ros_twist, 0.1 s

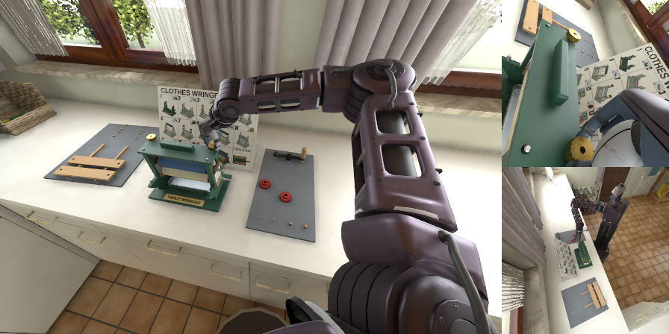R 561 -137 208, 0 1 -100, 94 34 0, 12, tips 11 22 104, 15 54 106, 6 38 53, -9 36 47, -18 35 43. Base. Head -28 46. Camera 123 -41 562, 61 -32 -72, -47 -88 0

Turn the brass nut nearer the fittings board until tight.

twist: {linear: {x: 0.000, y: 0.000, z: 0.000}, angular: {x: 0.00, y: 0.00, z: 0.00}}
gripper: {position: 0.016}
thumb: {thumb_x: 0.000, thumb_y: -0.030, thumb_z: 0.000}
index: {index_x: 0.008, index_y: 0.026, index_z: 0.003}
middle: {middle_x: 0.000, middle_y: 0.000, middle_z: 0.000}
ring: {ring_x: 0.000, ring_y: 0.000, ring_z: 0.000}
little: {little_x: 0.000, little_y: 0.000, little_z: 0.000}
cmd_vel: {linear: {x: 0.000, y: 0.000}, angular: {z: 0.00}}
head: {pan: 0.00, tilt: 0.00}
